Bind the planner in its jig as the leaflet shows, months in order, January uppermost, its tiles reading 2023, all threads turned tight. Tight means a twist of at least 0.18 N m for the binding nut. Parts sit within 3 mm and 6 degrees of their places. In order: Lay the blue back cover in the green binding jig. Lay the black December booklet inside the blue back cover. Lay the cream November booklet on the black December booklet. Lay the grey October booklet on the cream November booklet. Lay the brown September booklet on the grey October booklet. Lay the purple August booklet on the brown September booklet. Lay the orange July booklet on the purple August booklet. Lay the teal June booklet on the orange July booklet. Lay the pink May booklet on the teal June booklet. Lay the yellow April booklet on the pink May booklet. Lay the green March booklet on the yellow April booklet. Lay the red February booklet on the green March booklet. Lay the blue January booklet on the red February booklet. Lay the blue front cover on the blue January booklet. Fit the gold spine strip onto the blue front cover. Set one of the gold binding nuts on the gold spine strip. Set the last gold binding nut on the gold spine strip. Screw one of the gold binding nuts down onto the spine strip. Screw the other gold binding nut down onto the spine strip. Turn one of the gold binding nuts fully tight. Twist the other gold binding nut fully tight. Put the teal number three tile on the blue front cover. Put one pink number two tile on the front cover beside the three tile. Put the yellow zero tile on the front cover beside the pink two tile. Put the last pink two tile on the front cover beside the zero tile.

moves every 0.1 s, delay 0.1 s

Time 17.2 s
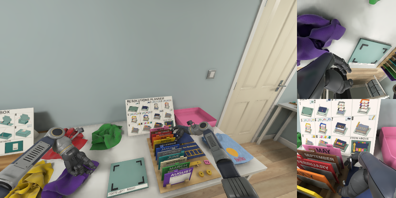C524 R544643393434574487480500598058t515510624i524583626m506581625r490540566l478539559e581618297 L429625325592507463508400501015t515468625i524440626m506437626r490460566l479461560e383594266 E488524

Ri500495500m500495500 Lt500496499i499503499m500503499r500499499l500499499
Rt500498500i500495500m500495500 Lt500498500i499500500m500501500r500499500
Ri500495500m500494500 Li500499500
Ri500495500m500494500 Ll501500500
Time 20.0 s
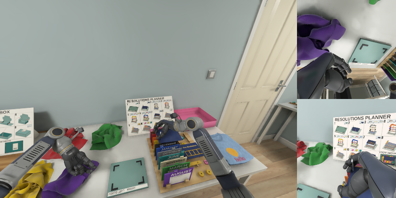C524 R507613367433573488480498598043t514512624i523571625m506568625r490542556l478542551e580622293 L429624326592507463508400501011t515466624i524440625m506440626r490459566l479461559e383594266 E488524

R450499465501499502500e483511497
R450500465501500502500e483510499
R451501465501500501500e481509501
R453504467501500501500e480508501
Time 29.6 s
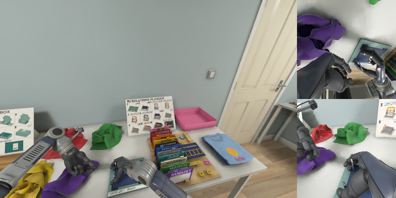C524 R450645330431570481475502597065t514502624i524583625m506581625r490542558l478541552e557640279 L429624326592507463508400501011t515466624i524440625m506440626r490459566l479461559e383594266 E488524

Rt501500500
Rt500506500m500502500r500499503l500500502
R501499499r500500502l500500502
R503497500t500502500r500500502
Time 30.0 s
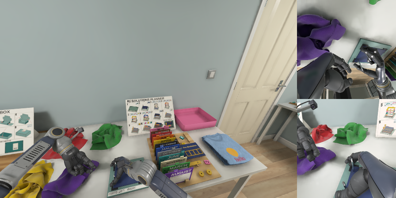C524 R450645330431570481475502597079t515499624i524593625m506593625r490540563l478540557e557639279 L429624326592507463508400501011t515466624i524440625m506440626r490459566l479461559e383594266 E488524

R507493501r500500502l501499503
R512488502r500500502
R517482504
R521476505500500498500t500498500i500503500m500502500e510493511
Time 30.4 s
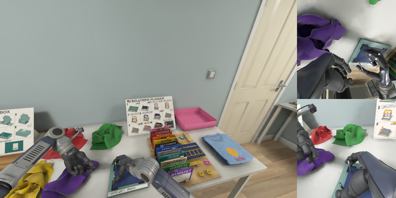C524 R454641330431570481475502597078t515500624i524593625m506593625r490540566l479539560e558639279 L429624326592507463508400501011t515466624i524440625m506440626r490459566l479461559e383594266 E488524

R525469507501500496500t500490500i500511500m500510500e512487521 L501499499501500500500
R527463508501500494500t500488499i500512499m500513500 L500498500504500501500
R529460508501500493500t500490499i500508499 L499495500511500502500
R531459508502500492500i500503499 L499493500517501503500
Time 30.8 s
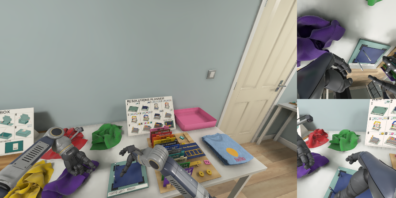C524 R465627334436574482476502597096t515491623i524604625m506604625r490540566l479539560e562635286 L429624326592510463509400497011t515466624i524440625m506440626r490459566l479461559e383594265 E488524

R536466510503500491500 L502493502521501503500
R542475513502500490500i500501500e520477519 L507492505525501501500e493505482
R549486516502500490500e525481509 L515494508526502499500
R554494517503500489500e526487500 L523497512526503498500
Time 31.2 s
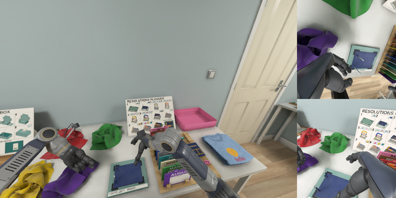C524 R482615340447583486477502597096t515487623i524606624m506606625r490540566l479539560e569625297 L431622328591524467511408463011t515466624i524440625m506440626r490459566l479461559e379595258 E488524

R556497518503500488500e526490496 L528498514526504496500
R557498518503500488500e525489494 L530498515525504495500
R557499518503501488500e525489493 L530499516525504496500
R557499518503501488500e524489493 L531499516525503497500
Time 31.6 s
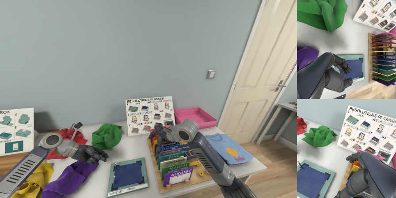C524 R508614348462592490478501597096t515487623i524606624m506606625r490540566l479539560e580620296 L443622335591531472503429430011t515466624i524440625m506440626r490459566l479461559e381603254 E488524

R557499518503500488500e522489492 L532499515525501499500
R557499517503500488500e520489491 L533499516524498502500
R556499517503501488500e519489491 L535499517523495506500
R554502517503501489500e517490491 L537499517523492509500
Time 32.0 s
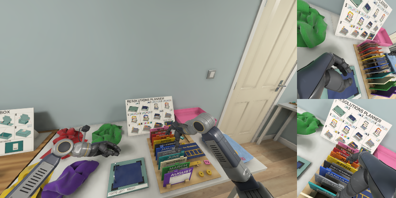C524 R533614356479598495478501598096t515487623i524606624m506606625r490540566l479539560e590615291 L457622343590541485503459409011t515466624i524440625m506440626r490459566l479461559e386612254 E488524

R550508516503500490500e514495489 L538499516522491510500
R544516514502500491500e509501487 L539500516521491510500
R536525511502501493500e504508484 L540505514516493507500
R530533509502501495500 L541511512511495504500
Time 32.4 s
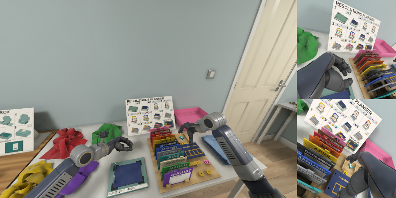C524 R555619364493600498479501598096t515487623i524606624m506606625r490540566l479539560e597613286 L473622352583554511518492402011t515466624i524440625m506440626r490459566l479461559e390615258 E488524

R526535508501500496500 L541518510506497502500
R523532506501500497500 L541522509
R517524504501500498500 L539522508
R511516503501500498500 L535521506
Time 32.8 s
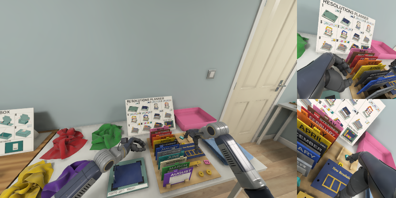C524 R566634367498600499479501598096t515487623i524606624m506606625r490540566l479539560e596619279 L491630357581555517521500402011t515466624i524440625m506440626r490459566l479461559e402622265 E488524

R505507501 L526516505
L517510503
L508504500
hold
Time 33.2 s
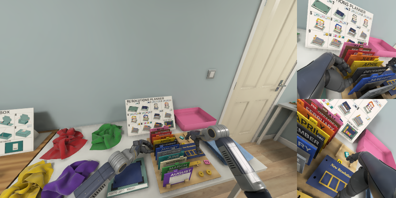C524 R569637368500600500479500598096t515487623i524606624m506606625r490540566l479539560e595621277 L502636359581555518521500402011t515466624i524440625m506440626r490459566l479461559e412625269 E488524

hold
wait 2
R499499499 L499499500
R498498499 L498499500
hold
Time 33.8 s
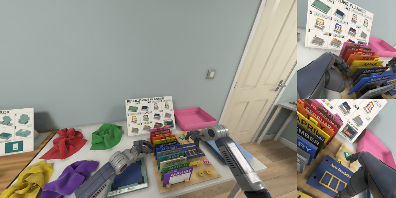C524 R568637368500600500479500598096t515487623i524606624m506606625r490540566l479539560e595621277 L502636359581555518522500402011t515466624i524440625m506440626r490459566l479461559e412626269 E488524

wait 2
Rt500499500i500502499
Rt500494497i499508496m500504498r500499504l500500501
Rt500486492i498515491m499512493r498509529l500500515
Rt502480487i498519487m498518488r496544548l497520540
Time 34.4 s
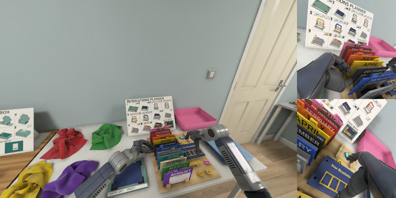C524 R568637368500600500479500598096t515486622i524608623m506607625r490540567l479539560e595621277 L502636359581555518522500402011t515466624i524440625m506440626r490459566l479461559e412626269 E488524

Rt501482486i498517486m498519486r496579537l492562539
Rt499490491m499512490r495579512l489584509
Rt499495495m499507494r502547494l490566486
Rt499498498l498532480
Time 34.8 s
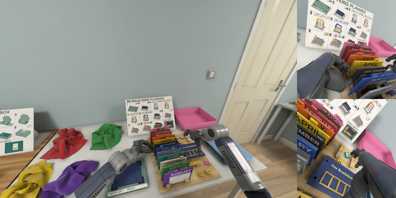C524 R568637368500600500479500598096t515465608i521629608m504628610r485617612l470607599e595621277 L502636359581555518522500402011t515466624i524440625m506440626r490459566l479461559e412626269 E488524

Rt500499499r503509495l501508493
L503502499e500497504
Rl501501498 L509506501e505498505
L511507502
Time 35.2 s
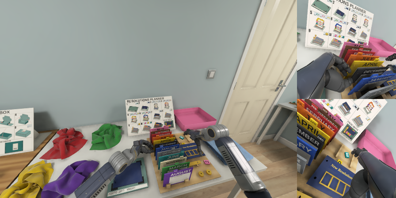C524 R568637368500600500479500598096t515464607i521630607m504630608r488629606l469624585e595621277 L502636359581555518522500402011t515466624i524440625m506440626r490459566l479461559e412625270 E488524

L509506501
L506504500
hold
Lt500495500i500503501m500505500
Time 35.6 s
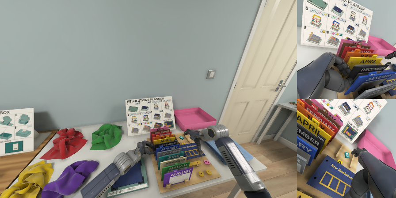C524 R568637368500600500479500598096t515464606i521630607m504630608r488631605l470623586e595621277 L506639360581555518521500402010t515466624i523442625m506440626r490459566l479461559e415626271 E488524

L500500500
Lt500495500i500504500m500506500
Lt500495500i500507500m500506500
Lt500498499i500503499m500502499
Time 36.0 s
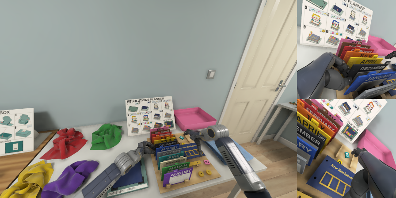C524 R568637368500600500479500598096t515464606i521630607m504630608r488631605l470623586e595621277 L507640361581555518522500402003t515462625i523444626m506445626r490459566l479461559e416626271 E488524

Lt501491496i499505497m500504497r500500498l500500499
L497497498t502484494i498507496m500506496r500500497l500500497
L493492497t502481493m500506496
L486487496i498507497m499507497r500500497
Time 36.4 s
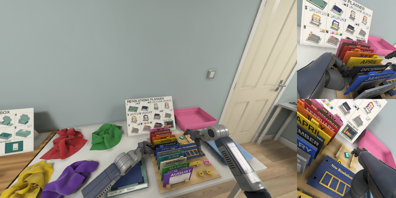C524 R568637368500600500479500598096t515464606i521630607m504630608r488631605l470623586e595621277 L506639360581555518522500402000t515461624i524447626m506447625r490459565l479460558e415626271 E488524

L479482495i498509497r500500497l501499498
L471479493t502484494i498509496l501499498
L463478491m500508496r500500497l500499498e472490490
L458479490e468488486
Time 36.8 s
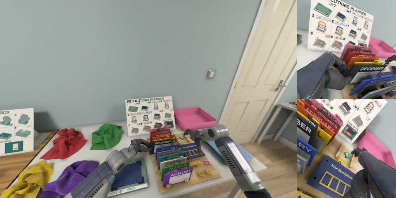C524 R568637368500600500479500598096t515464606i521630607m504630608r488631605l470623586e595621277 L498632358581556518522500402000t515460624i524446626m506446625r490459561l479460555e409625268 E488524

L455480489r500500497l500500498e469487482
L455481488499501500500e471486482
L459484488496501500500r500499497l500499498e474485484
L466488488490500499500e479484490
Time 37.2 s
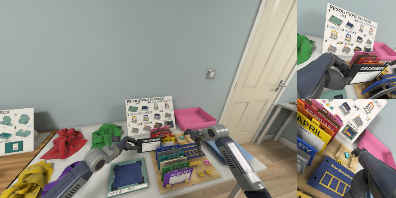C524 R568637368500600500479500598096t515464606i521630607m504630608r488631605l470623586e595621277 L479624354581556518522500402000t516460624i524446625m507446625r490460558l479459553e396619260 E488524

L474492488484499497500e484482498
L481496488479499496500e487481504
L484499487476499496500r499499499l500500499e490481508
L486499486475500496500e493482510
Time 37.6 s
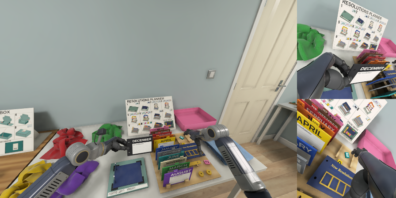C524 R568637368500600500479500598096t515464606i521630607m504630608r488631605l470623586e595621277 L467620349583555506523477405000t516460624i524446625m507447625r490459557l478458552e388612258 E488524

L487500486475500495500e495483510
L487500487475499495500
L487501487474499496500
L488501486474500496500
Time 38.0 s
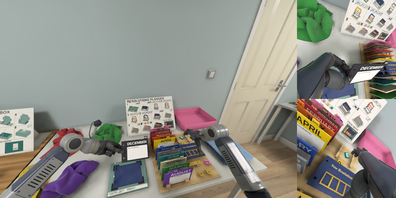C524 R568637368500600500479500598096t515464606i521630607m504630608r488631605l470623586e595621277 L461620342587548487521441422000t516460624i524446625m507447625r490458556l478458551e385605261 E488524

L488500486475500496500
L487501486475499496500
L487502486475499496500e500490508
L488505487476499496500
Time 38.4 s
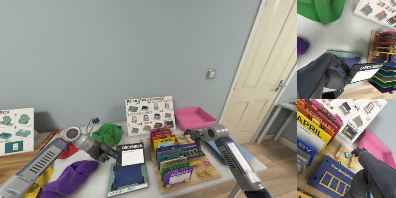C524 R568637368500600500479500598096t515464606i521630607m504630608r488631605l470623586e595621277 L455620335590534472517415451000t516460624i524446625m507447625r490458556l478458551e385601265 E488524

L490510489477499496500
L494517492478500496500
L497523496481500497500
L499523498485500497500
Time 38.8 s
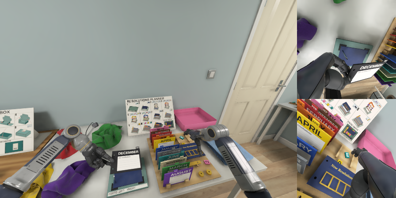C524 R568637368500600500479500598096t515464606i521630607m504630608r488631605l470623586e595621277 L451624331592516465511402485000t516460624i524446625m507447625r490458556l478458551e387600269 E488524

L500518498490500498500
L500510498495500500500
L500503499498500500500
L500500499
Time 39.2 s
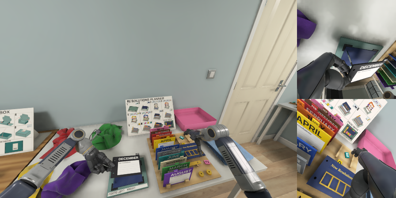C524 R568637368500600500479500598096t515464606i521630607m504630608r488631605l470623586e595621277 L451632330592507463509400501000t516460624i524446625m507447625r490458556l478458551e391602272 E488524

hold
hold
hold
L499502499503500497500
